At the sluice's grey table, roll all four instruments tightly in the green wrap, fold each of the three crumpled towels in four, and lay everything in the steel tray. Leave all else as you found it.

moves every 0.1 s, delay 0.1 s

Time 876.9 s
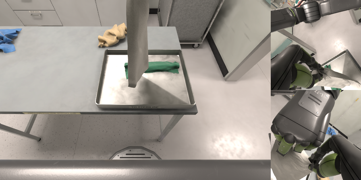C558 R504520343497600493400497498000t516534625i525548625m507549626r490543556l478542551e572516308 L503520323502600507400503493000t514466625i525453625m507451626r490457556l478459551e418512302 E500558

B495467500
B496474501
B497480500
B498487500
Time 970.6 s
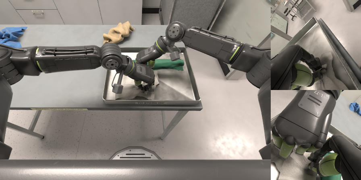C558 R512621346498599489400498499000t517535626i527548625m507550626r490543556l478542551e594567306 L512621329504599511400504498001t515463625i522447626m507447626r490457556l478458551e414564308 E500558

R500501500t502535485 L500502498
R502501500t500525490i495493497m499493495r500499502l500499501 L501502498t502478491i500507497m498508495r500501502l500501501
R503501500t499503497i498510501m500511499r500496504l501499503 L502502498t500500498i501490500m499491499r500504504l501502505
R503501499t498485499i499524501m500524500r500498508l501498507 L503501498t500517499i501481500m500478499r500502508
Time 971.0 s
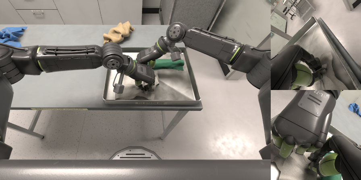C558 R513621346498599489400498499000t517535626i527549625m507551626r490543556l478542551e594568306 L512621329503599511400503498001t515463625i522447626m507447626r490457556l478458551e414564308 E500558

R504500499t498479499i498526499m499524500r500499505l500499505 L504501499t500522500i500477500m500476500r500501505l501501507
R504499499t498479500i498522498m499519500r500500503l500499503 L504500499t500523500i500479499r500500503
R503499499t499491500i498509499m500507500r500500502l500500502e501498500 L503499499t500518499i500490499m500494500r500500502
R502499498i500502500m500502500r500500502e501498500 L503499499t501512499i500498500r500500502
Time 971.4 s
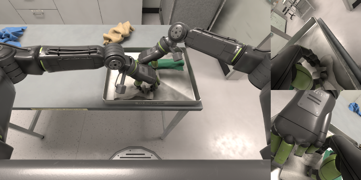C558 R514622346498599489400498499042t515519624i524575625m506575625r490540563l478540557e595568305 L514622328503599510400503498041t515480624i523424625m506424625r490460563l479461558e416564309 E500558

R503498499r500500502e502498499 L503500499i500502501r500500502l500500501
R503498499r500500502l500500501e502499499 L503499499t501501501i500500501m500501500
R503498499e502499499 L503499499t501486500i500504500m500506499r500500499l500500499
R503498499 L503498499t502473497i499509498m500510497r500500497l500500497
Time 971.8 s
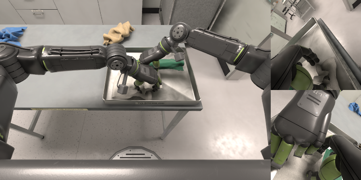C558 R516622346498599489400498499046t515516625i524577625m506577625r490540565l478540559e596567304 L515622328503599510400503498053t515491623i523422626m506423625r490460565l479461560e417564309 E500558

R503497499 L503498499t500496501i500501500m500499500r500500501l500501500
R503496499 L503497499t500497500i500504500m500503500r500500501l500500501
R502493499 L503493499t500494499i500507499m500507499r500499499l500499499e502494502
R501490499 L502489499t501491498i500508499m500509499r500500497l501499497
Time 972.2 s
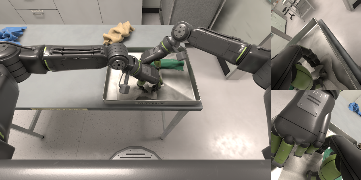C558 R517621346498599489400498499046t515516625i524577625m506577625r490540566l478539559e597566304 L517621328503599510400503498036t515478624i523426625m506427625r490460565l479461559e418564310 E500558

R500484498 L500484499t500495500m500505500r500500497
R500479498 L499479499t500501501r500500497l501499498
R499472499 L499473499t499503501r500500497l500500498
R499470499 L500470499t499510501i501492501m500491501r500500502l500500502
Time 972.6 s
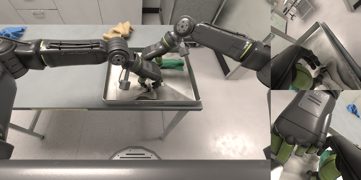C558 R518615346498599489400498499046t515516625i524577625m506577625r490540566l478539559e598564304 L517615328503599510400503498020t516470623i523434624m506435624r490460561l479460556e418560310 E500558

R500480499 L500479499t499512501i501489501m500488501l500501502
R500493499500500501500
Lr500500502l500500502
R499499499500500500500 Lr500500502l500500502
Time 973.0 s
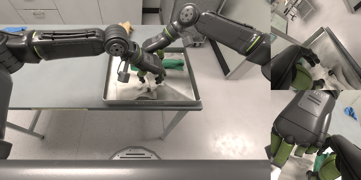C558 R518607346497599490400497499046t515516625i524577625m506577625r490540566l478539559e599561304 L517607328503599510400503498041t515481624i524424625m507425625r490460563l479461557e418556311 E500558

Lr500500502
Lr500500502
hold
L499499499
R499499499 L498499499
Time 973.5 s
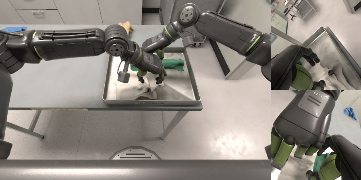C558 R517607346497599489400497499046t515516625i524577625m506577625r490540566l478539559e599561304 L517607328503599510400503498045t515483624i524423625m507424625r490460566l479461559e418556311 E500558

hold
hold
R499499499
hold
R500498499500501500500 L498498499500499500500
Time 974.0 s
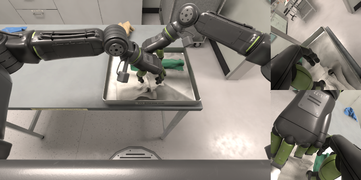C558 R517607346497599489400497499046t515516625i524577625m506577625r490540566l478539559e599561304 L517607328503599510400503498045t515483624i524423625m507424625r490460566l479461559e417556311 E500558

R502497499501503500500 L496497499500497500500
R504494500501505499500 L491494499499495500500
R507490500502509499500e510490495 L485491499498492500500
R509487500502512499500 L480488500498489500500
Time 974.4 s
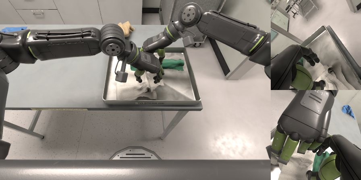C558 R518605346498600491400498505046t515516625i524577625m506577625r490540566l478539559e600560303 L514605328502600509400503492045t515483624i524423625m507424625r490460566l479461559e415555310 E500558

R511486500502514499500 L477486500497487500500
R512485501503515498500 L475484500497486500500e479487489
R512484501503516498500 L474484500497486500500
R512484501503517499500 L474485500496485501500
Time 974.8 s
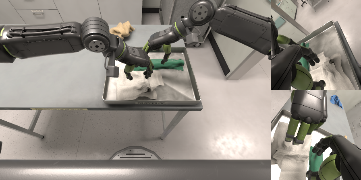C558 R524599347498600495404500526046t515516625i524577625m506577625r490540566l478539559e607554299 L504599328501600506404503472045t515483624i524423625m507424625r490460566l479461559e407551306 E500558

R512484501503516499500 L474485500496485501500
R512486500502516499500e511486490 L474487502497485500500
R512488499501516499500 L474488505498485500500
R512490498501516499500 L475491507499484500500
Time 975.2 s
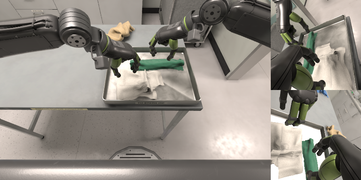C558 R529593348499600499413500550046t515516625i524577625m506577625r490540566l478539559e612550295 L492594329500600501413501451045t515483624i524423625m507424625r490460566l479461559e398548300 E500558

R512494498501516499500 L476494509499484500500
R512494497500517500500 L475494511500484500500
R512495496500517500500 L475494511500484501500
R513495497500517500500 L475495511500484501500
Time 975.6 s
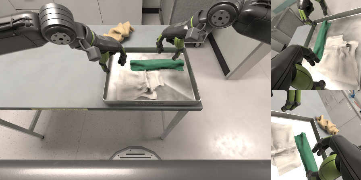C558 R535591347500600500428500570046t515516625i524577625m506577625r490540566l478539559e616547290 L481591334501600500428500431045t515483624i524423625m507424625r490460566l479461559e392546294 E500558

R512495497500516500500 L476495512500484500500
R512495497500516500500 L476495512500484500500
R511495497500516500500 L476495511500484500500
R511495497499515500500 L478495510500485500500
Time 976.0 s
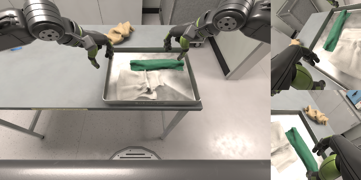C558 R540589347500600500448499585046t515516625i524577625m506577625r490540566l478539559e619545287 L471589339501600500446500416045t515483624i524423625m507424625r490460566l479461559e387546289 E500558

R510495497499513500500 L480496510500486501500
R508496497500510500500e500493498 L484497507500489501500
R505497498500507500500e500495499 L489497504501493500500e499497497
R503498498500504500500 L494498502501496500500e499496498
